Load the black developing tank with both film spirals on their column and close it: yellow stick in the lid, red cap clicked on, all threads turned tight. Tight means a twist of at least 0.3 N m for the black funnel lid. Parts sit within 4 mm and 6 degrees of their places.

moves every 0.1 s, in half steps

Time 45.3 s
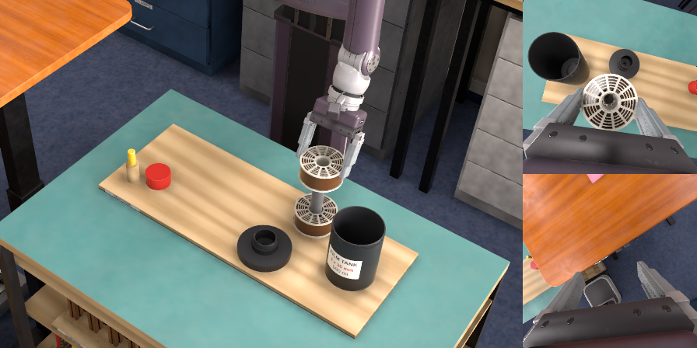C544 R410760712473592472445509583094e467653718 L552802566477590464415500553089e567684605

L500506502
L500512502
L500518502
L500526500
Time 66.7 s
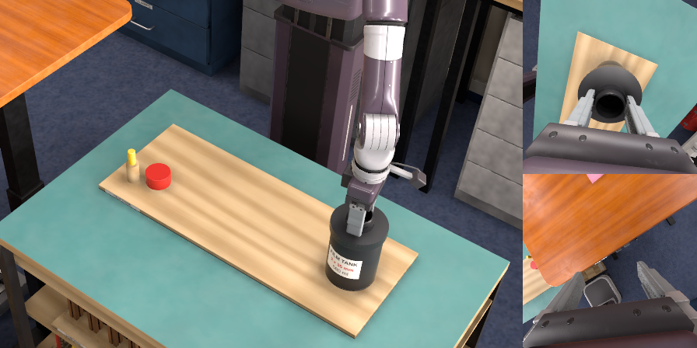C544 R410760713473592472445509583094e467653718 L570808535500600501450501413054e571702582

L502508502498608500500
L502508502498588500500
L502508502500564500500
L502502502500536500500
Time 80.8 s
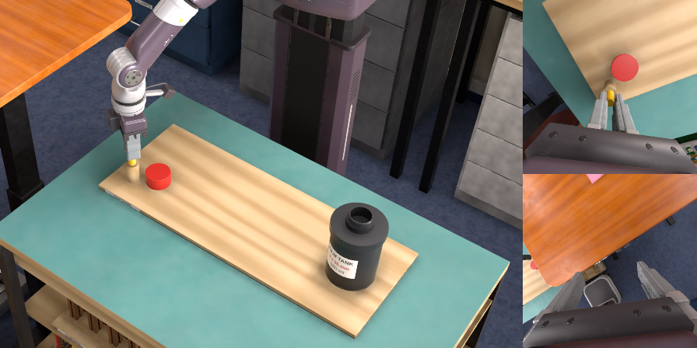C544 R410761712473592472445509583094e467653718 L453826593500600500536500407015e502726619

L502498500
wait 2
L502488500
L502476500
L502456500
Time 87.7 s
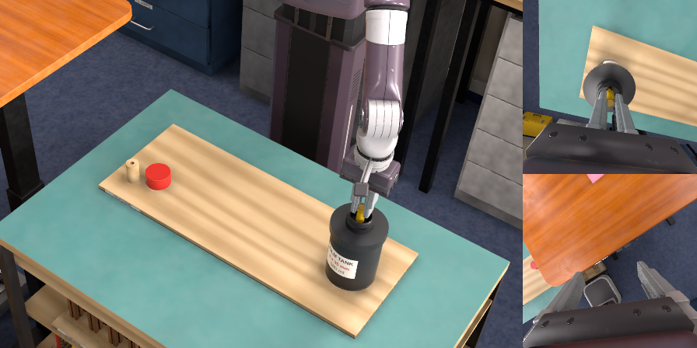C544 R410760712473592472445509583094e467654718 L570800535499600502412499547015e571697585

L502514502
L500508502
hold
hold
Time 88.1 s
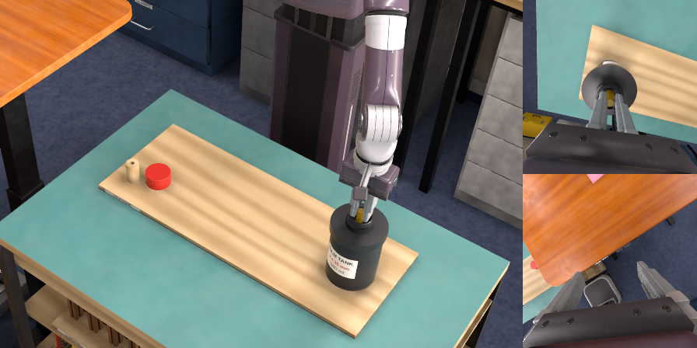C544 R410760712473592472445509583094e467654718 L570803535499600502412499547015e571698584

hold
L502498504500500500526
hold
hold
hold
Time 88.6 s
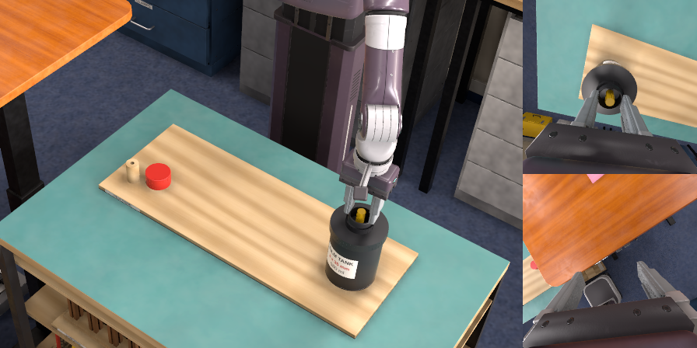C544 R410760712473592472445509583094e467653718 L570803535500600502412499547041e571698584

L500494502
L498486502
L489478507498502500500
L477472516498506502500
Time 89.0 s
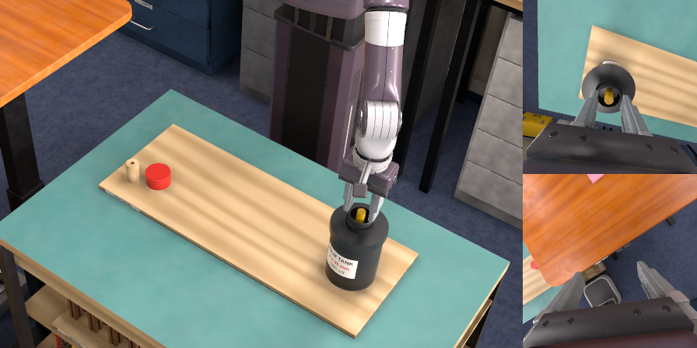C544 R410760712473592472445509583094e467653718 L569800535500600501412499547041e571696585

L456472531496512502500
L433474541492516503500
L418484550492520505540
L412496554492522505500
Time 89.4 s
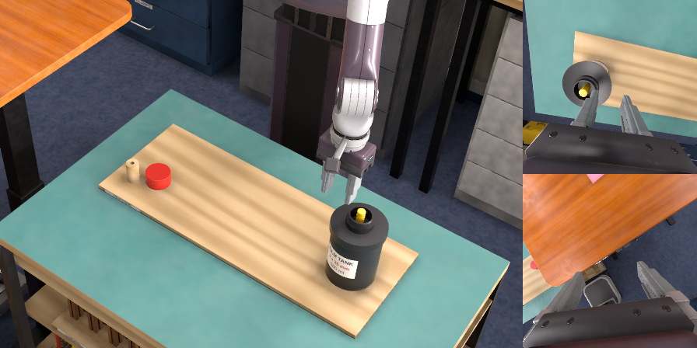C544 R410760712473592472445509583094e467653718 L556796542497600496418500557052e564687590

L410512556491522507500
L408526556493522508500
L410536556493524510500
L410542556493526510500
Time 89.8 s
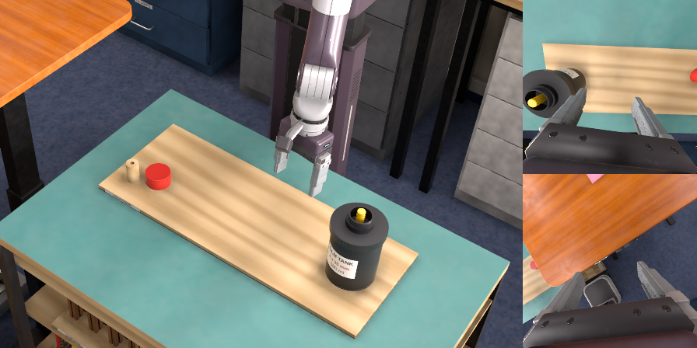C544 R410760712473592472445509583094e467653718 L537801553492599491428500569081e553686594

L410544556491526509500
L410544556493524510500
L410544556493524512500e448534520
L410542556493526512500
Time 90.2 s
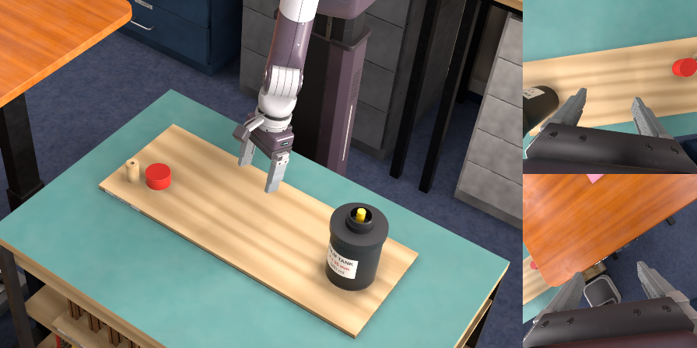C544 R410760712473592472445509583094e468654718 L518810564484598488442500581081e541691598

L412542556493526512500
L410540556495526512500
L408542556495526512500
L408542556495526514500
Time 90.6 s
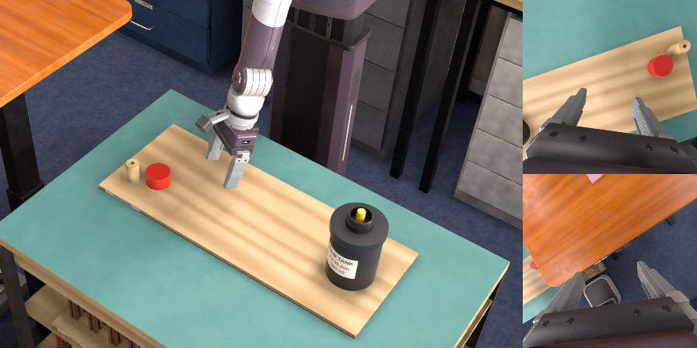C544 R410760712473592472445509583094e468654718 L499819576475596488457500591081e532702606

L408542556497526514500
L408542558497526514500
L412540556497524514500
L422536551497522512500
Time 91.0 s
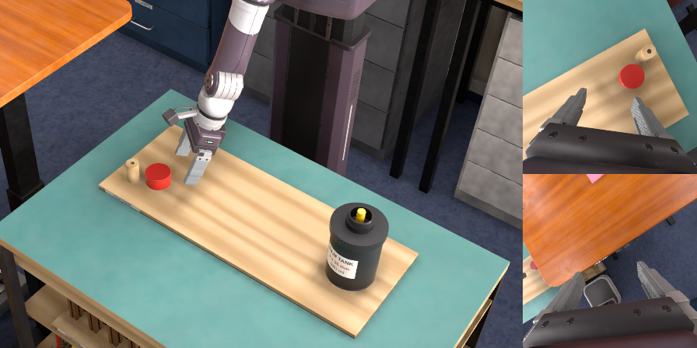C544 R410761712473592472445509583094e468654718 L480829587466594491474500597081e526715615

L437528540499516510500
L456518527499512508500
L475510514500506506500
hold
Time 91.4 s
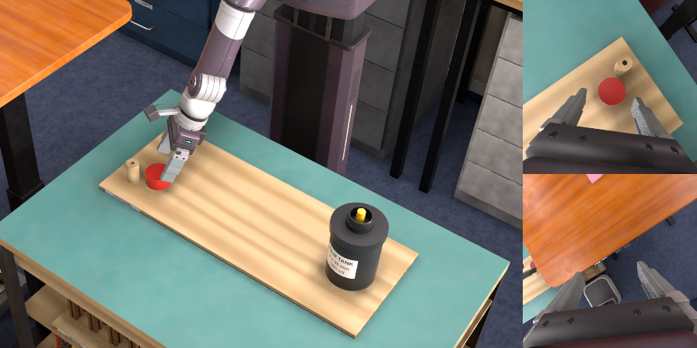C544 R409761712473592472445509583094e468654718 L470833593461592493483500599081e522722619

hold
hold
hold
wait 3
L504498498
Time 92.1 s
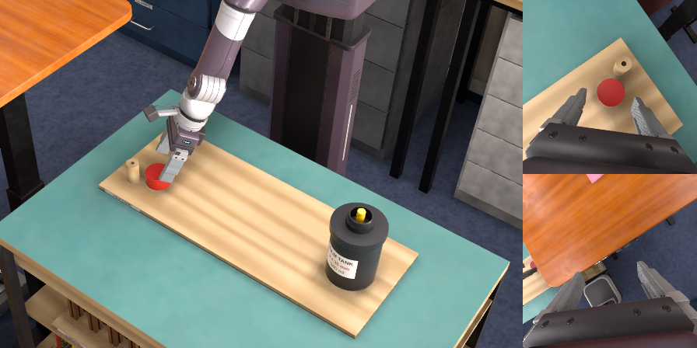C544 R409761712473592472445509583094e468654718 L470833593461592493483500599081e522722619

hold
hold
hold
L502500500
L500504502
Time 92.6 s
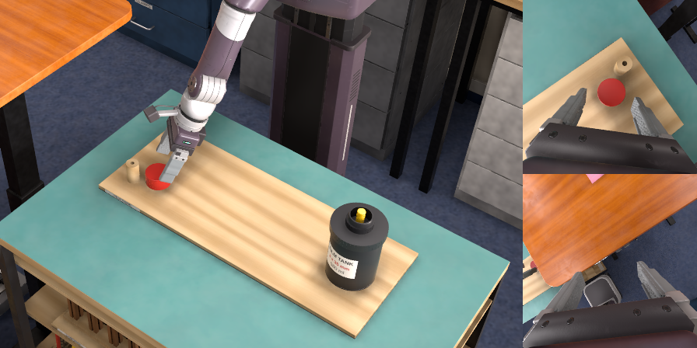C544 R409761712473592472445509583094e468654718 L470834593461592493483500599081e522722619

L496512502
L494518502
L492524501
L490528501500502502500
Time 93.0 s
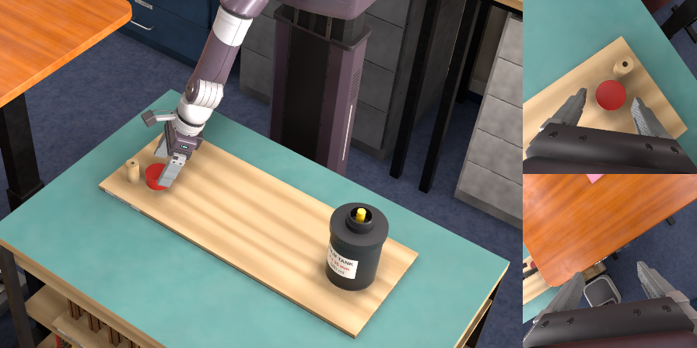C544 R409761712473592472445509583094e468654718 L468837593461592493483500599081e521726619

L490528499
L490522499
L494516500
L498510500
